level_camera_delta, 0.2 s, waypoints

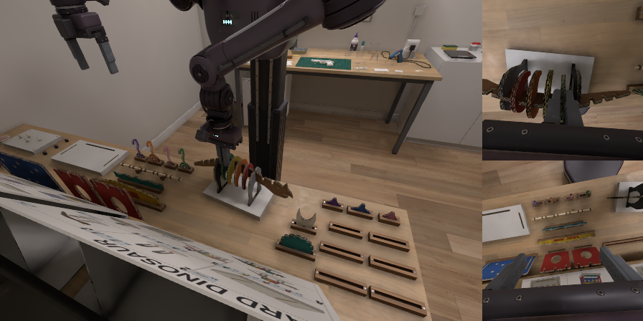R -397 162 620, 0 100 0, 90 0 -44, 110. L -71 427 519, 0 100 0, -87 0 49, 6. Base. Camera 586, -3 64 77, 100 5 0

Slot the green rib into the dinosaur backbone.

R500500500 L500506500500500500494 B500500500
